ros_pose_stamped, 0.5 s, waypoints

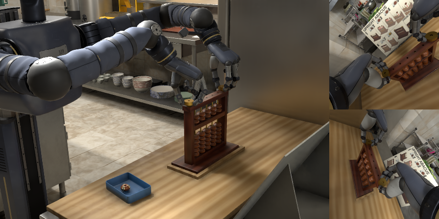R 551 44 230, 0 0 -100, 85 52 0, 20, tips 16 31 123, 24 66 125, 6 65 125, -9 40 58, -21 40 53. L 591 218 231, 0 1 -100, -94 34 1, 20, tips 17 -29 124, 24 -64 126, 6 -64 125, -10 -40 59, -21 -40 53. Base. Camera 1025 -986 614, -44 83 -34, 89 46 -3
right_pose: {position: {x: 0.5507, y: 0.0445, z: 0.2304}, orientation: {x: -0.489, y: -0.872, z: -0.001, w: 0.001}}
right_gripper: {position: 0.0202}
right_thumb: {thumb_x: 0.0160, thumb_y: 0.0306, thumb_z: 0.1234}
right_index: {index_x: 0.0240, index_y: 0.0661, index_z: 0.1248}
right_middle: {middle_x: 0.0061, middle_y: 0.0655, middle_z: 0.1250}
right_ring: {ring_x: -0.0095, ring_y: 0.0403, ring_z: 0.0579}
right_little: {little_x: -0.0212, little_y: 0.0403, little_z: 0.0527}
left_pose: {position: {x: 0.5906, y: 0.2183, z: 0.2314}, orientation: {x: -0.574, y: 0.819, z: 0.004, w: 0.001}}
left_gripper: {position: 0.0200}
left_thumb: {thumb_x: 0.0166, thumb_y: -0.0290, thumb_z: 0.1240}
left_index: {index_x: 0.0236, index_y: -0.0641, index_z: 0.1256}
left_middle: {middle_x: 0.0059, middle_y: -0.0640, middle_z: 0.1252}
left_ring: {ring_x: -0.0097, ring_y: -0.0404, ring_z: 0.0590}
left_little: {little_x: -0.0211, little_y: -0.0398, little_z: 0.0533}
base: {forward: 0.0000, left: 0.0000, turn_left: 0.000}

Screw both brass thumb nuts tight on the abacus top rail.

right_pose: {position: {x: 0.5509, y: 0.0450, z: 0.2322}, orientation: {x: -0.834, y: -0.551, z: 0.001, w: 0.003}}
right_gripper: {position: 0.0053}
right_thumb: {thumb_x: 0.0154, thumb_y: 0.0374, thumb_z: 0.1214}
right_index: {index_x: 0.0230, index_y: 0.0606, index_z: 0.1239}
right_middle: {middle_x: 0.0061, middle_y: 0.0608, middle_z: 0.1230}
right_ring: {ring_x: -0.0100, ring_y: 0.0414, ring_z: 0.0565}
right_little: {little_x: -0.0211, little_y: 0.0412, little_z: 0.0510}
left_pose: {position: {x: 0.5924, y: 0.2192, z: 0.2314}, orientation: {x: -0.143, y: 0.990, z: 0.004, w: -0.002}}
left_gripper: {position: 0.0060}
left_thumb: {thumb_x: 0.0150, thumb_y: -0.0415, thumb_z: 0.1201}
left_index: {index_x: 0.0222, index_y: -0.0555, index_z: 0.1233}
left_middle: {middle_x: 0.0059, middle_y: -0.0569, middle_z: 0.1222}
left_ring: {ring_x: -0.0102, ring_y: -0.0419, ring_z: 0.0563}
left_little: {little_x: -0.0211, little_y: -0.0409, little_z: 0.0515}
